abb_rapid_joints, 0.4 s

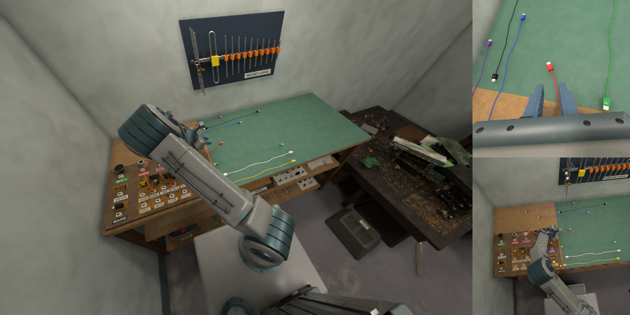R joints -43 50 -34 99 -33 34 -52, 636 39 111, 33 -60 -72, -94 -27 -21, 23. Torso joints 521. Base. Camera -6 122 746, 58 -23 -78, -37 -93 0
MoveAbsJ [-43.3,50.2,-33.9,99.4,-33.2,33.8,-52.1], vmax, fine, tool0;
g_MoveTo 22.9;
Set_torso [520.5];
Set_base [0.0,0.0,0.0];

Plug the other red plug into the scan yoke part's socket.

MoveAbsJ [-42.5,59.2,-36.3,96.7,-41.6,29.9,-56.3], vmax, fine, tool0;
